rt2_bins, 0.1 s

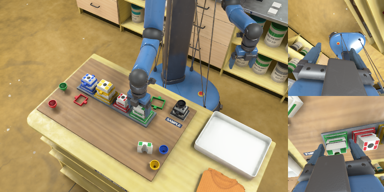R 444 -404 89, 1 0 -100, -75 -66 0, 83. L 330 172 107, 0 0 -100, -19 -98 0, 94. Base. Camera 1173 -580 1188, -58 16 -80, 27 96 0

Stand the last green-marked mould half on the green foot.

0 136 127 138 127 127 133 25 128 128 128 128 128 128 0 128 128 128
